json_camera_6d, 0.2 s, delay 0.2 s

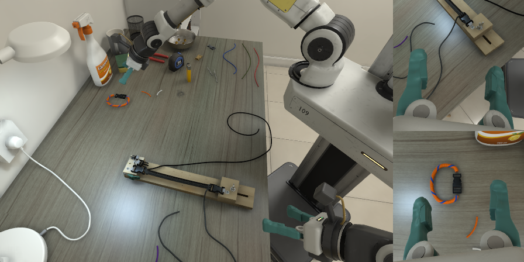R -259 -211 860, -64 45 62, -4 -82 57, 72. L 171 177 479, -62 -2 79, 78 -10 61, 72. Camera 641, 2 -64 -77
{"right": {"position": [-0.259, -0.211, 0.860], "rotation": [-0.765, -0.338, -0.548, -0.040, -0.824, 0.565], "gripper": 0.072}, "left": {"position": [0.171, 0.177, 0.479], "rotation": [-0.066, -0.995, -0.079, 0.785, -0.100, 0.612], "gripper": 0.072}}

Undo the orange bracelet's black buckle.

{"right": {"position": [-0.295, -0.201, 0.873], "rotation": [-0.836, -0.444, -0.322, 0.155, -0.754, 0.638], "gripper": 0.072}, "left": {"position": [0.170, 0.178, 0.479], "rotation": [-0.064, -0.995, -0.080, 0.785, -0.100, 0.612], "gripper": 0.072}}
